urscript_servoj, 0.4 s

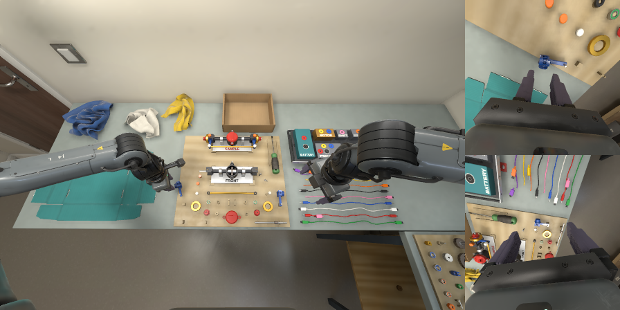R joints 120 54 -125 133 -71 6 55, 354 -262 223, 0 0 -100, -94 -33 0, 94. L joints 88 50 -114 113 -66 -11 -102, 399 258 79, 0 0 -100, -95 -30 0, 34. Torso joints 680. Base. Head 0 66. Camera 219 0 770, 41 0 -91, 0 -100 0
servoj([2.0977, 0.9481, -2.1864, 2.3282, -1.2447, 0.1022, 0.9644]) # right
rq_move(0) # right
servoj([1.5294, 0.8787, -1.9887, 1.9747, -1.1596, -0.1951, -1.7797]) # left
rq_move(162) # left
set_torso([0.680])
set_base([0.000, 0.000, 0.0000])
set_head([-0.0024, 1.1520])

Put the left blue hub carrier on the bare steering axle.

servoj([1.4682, 0.8509, -2.0051, 1.9139, -1.1023, -0.2288, -1.8263]) # left
set_base([0.000, 0.000, -0.0001])
